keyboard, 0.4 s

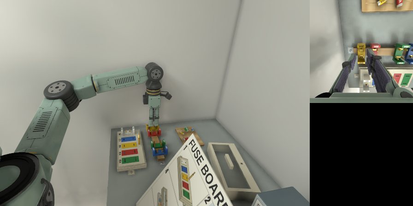R -1 453 682, 0 100 0, 19 0 -98, 29. Base. Camera 524, 1 46 89, 100 -2 0

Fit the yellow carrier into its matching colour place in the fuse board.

> a1 f10 s1
